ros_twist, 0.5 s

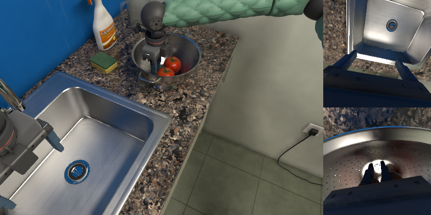R 782 -467 945, 0 -1 -100, 0 -100 1, 20. L 772 48 1106, 0 0 -100, 0 -100 0, 110. Camera 498 71 1495, 26 -55 -80, -90 -44 1

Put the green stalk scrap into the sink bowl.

right_twist: {linear: {x: -0.001, y: -0.001, z: -0.003}, angular: {x: 0.00, y: 0.00, z: 0.00}}
right_gripper: {position: 0.017}
left_twist: {linear: {x: -0.001, y: -0.001, z: -0.001}, angular: {x: 0.00, y: 0.00, z: 0.00}}
left_gripper: {position: 0.110}
